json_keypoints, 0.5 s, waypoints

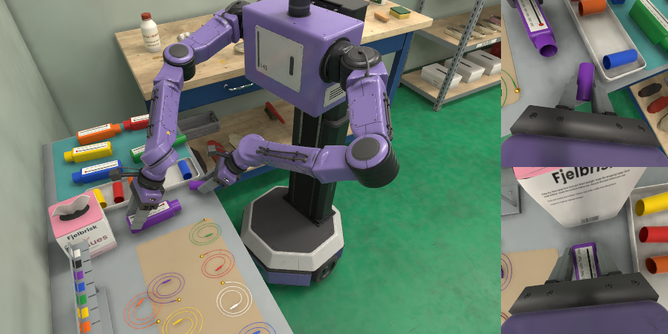R 684 27 37, 53 -9 -84, -17 -98 0, 44. L 458 36 23, 53 -51 -67, -69 -72 0, 29. Base. Camera 800 698 779, -45 -57 -69, -77 64 -3
{"right": {"points": [620.0, 37.8, 137.7, 689.4, 58.3, 36.8, 678.2, -4.5, 36.5]}, "left": {"points": [394.0, 97.4, 104.0, 441.3, 18.6, 23.0, 474.9, 53.9, 23.0]}, "base": [0.0, 0.0, 0.000]}

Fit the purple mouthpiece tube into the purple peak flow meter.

{"right": {"points": [619.8, 37.8, 138.3, 688.4, 53.6, 37.4, 679.0, 0.4, 37.1]}, "left": {"points": [401.5, 87.8, 125.7, 469.8, 39.9, 38.8, 479.1, 58.0, 38.5]}}
